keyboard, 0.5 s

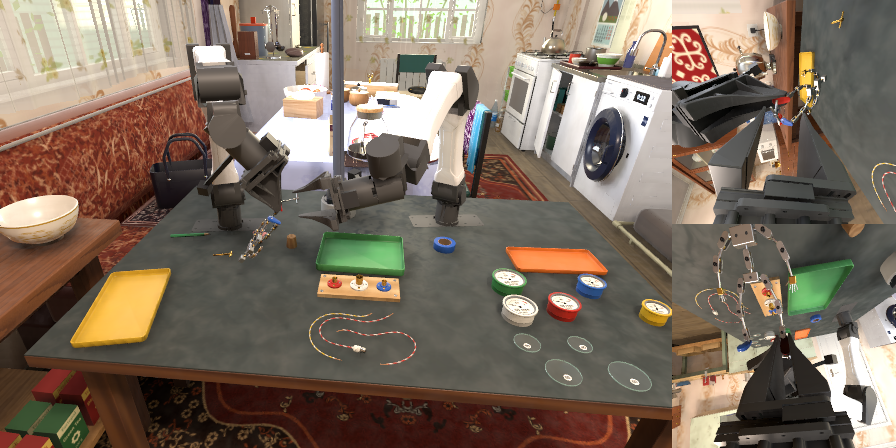R -117 345 717, 66 75 6, -2 -5 100, 12. L -65 339 715, -97 24 -3, 24 94 -25, 46. Camera 527, 0 47 88, 100 -1 0

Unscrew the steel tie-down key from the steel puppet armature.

R> x10 L> a4 r6 s3 k61 e15 l1 x1
